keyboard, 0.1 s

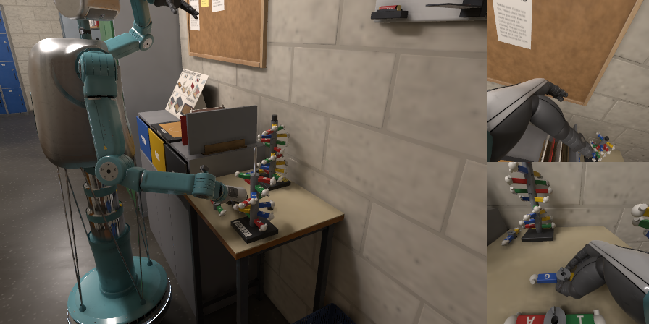R -27 576 1007, -6 76 64, 100 0 9, 13, tips 15 27 124, 15 66 125, 7 44 73. L -237 -72 1418, 65 55 -53, -61 -4 -79, 96, tips 15 12 123, 21 -106 124, 4 -106 125. Base. Camera 595, 0 38 92, 100 0 0

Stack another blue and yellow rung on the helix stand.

R> a1 r5 s1 x13 thumb 0 1 0 middle 0 0 -1
